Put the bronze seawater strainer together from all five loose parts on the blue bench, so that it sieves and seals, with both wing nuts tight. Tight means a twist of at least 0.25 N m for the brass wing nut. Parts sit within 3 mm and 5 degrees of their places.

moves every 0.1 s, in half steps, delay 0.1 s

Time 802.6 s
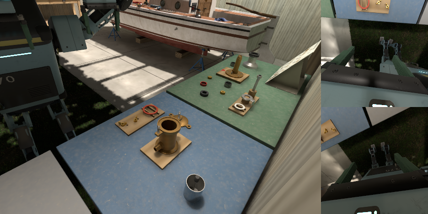C537 R388550375500600499420500440110e343525321 L446548433501600500420501440110e451521504

hold
B502502504
B508506513
B515511526
B523517540
B530522552
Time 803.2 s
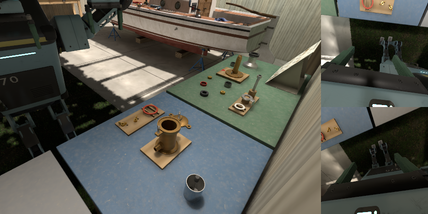C537 R396550377501600499423500436110e350525320 L450547437501600500423501436110e452521507

B535527561
B538530567
B541532573
B542533576
B541534575
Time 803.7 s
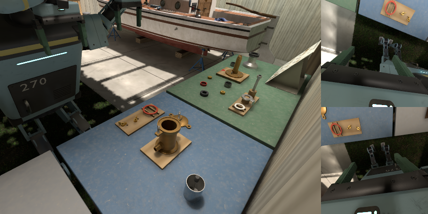C537 R436550389501600499444500417110e410525323 L472548462501600501444501417110e454521531

B540533573
B537529566
B533526559
B528522550
B522516539
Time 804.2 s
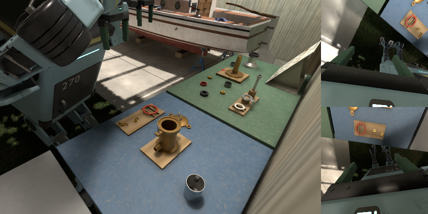C537 R466550408500600500463500407110e451525336 L484548487500600501463501407110e452521549

B515510526
B507505513
hold
hold
hold
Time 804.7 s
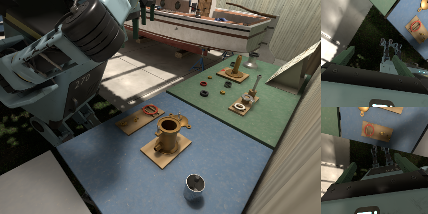C537 R473550414501600500470500405110e467525344 L486548494501600501470501405110e449521556

hold
hold
hold
hold
R508506488500500500460e490492483
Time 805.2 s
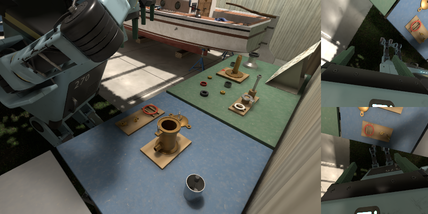C537 R473550414501600500470500405110e467525344 L486548494501600501470501405110e449521555

R519514470500500500460e483488466
R534522445500500500460e472488444
R546532426500500500460e462488429
R551536415500500500465e468506429
R552538411e472518432
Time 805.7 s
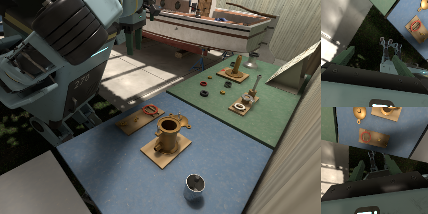C537 R481556402501600499470500405053e461523333 L486548494500600501470501405110e449521555

R554540411e472522436
R554538411e477526443
R554538413e481534449
R554542411
R554540413
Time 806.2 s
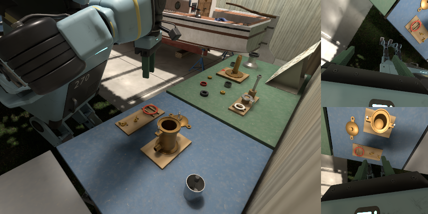C537 R497568375500600500470500405040e454532314 L486548494501600501470501405110e449521555

R553540415
R554542413
R554542411
R554542413501500498500
R554542413e492526483
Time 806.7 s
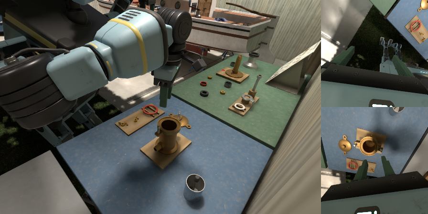C537 R511579352500600500470500405040e452542307 L486547494501600501470501405110e449521555

R553544415e498520491
R554544413
R551546415
R551548415
R550550421
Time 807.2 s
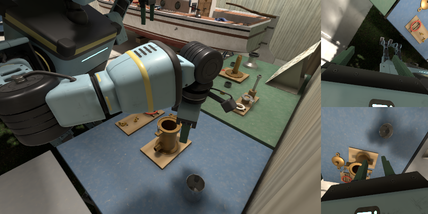C537 R525591328500600501470500405040e453549306 L486547494501600501470501405110e449521555

R547550428
R536542446
R522534465
R513522483
R506512493
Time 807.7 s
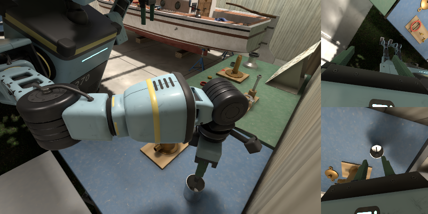C537 R533602315500600501470500405040e457554309 L486547494501600501470501405110e449521555

R502504499
hold
hold
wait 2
R497510497
R493522494
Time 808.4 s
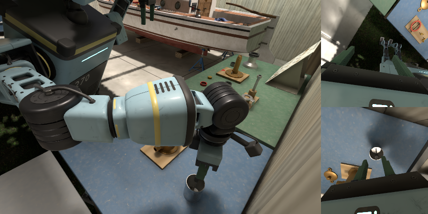C537 R534602315500600500470500405040e457554309 L486548494501600501470501405110e449521555

R491534493
R495538496
R498534499
R500524500
R500514500
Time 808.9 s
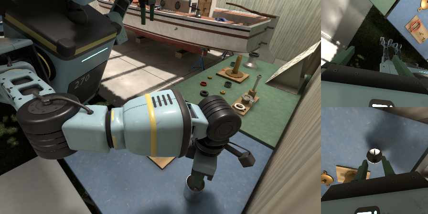C537 R532611314500600500470500405040e456559307 L486548494501600501470501405110e449521555

R500506500
R500502500
R500502500499500502460
R500500500
hold
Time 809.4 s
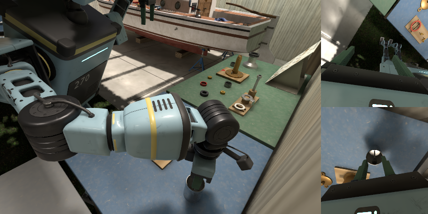C537 R532613314499600500470500405032e456559307 L486547494501600501470501405110e449521555

hold
hold
hold
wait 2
R500484500
R496466505
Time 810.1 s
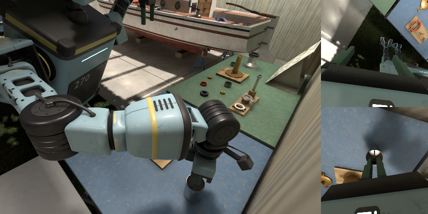C537 R532612314499600500470500405013e456559307 L486548494501600501470501405110e449521555

R492440523
R482424541
R478412556e488452499
R474414563500500500500
R472416569
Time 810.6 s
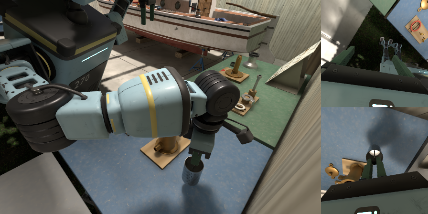C537 R529596322500600500470500405013e454551307 L486547494501600501470501405110e449521555

R472420571
R470420575
R470426577
R468434582e500450523
R467444586e497442526
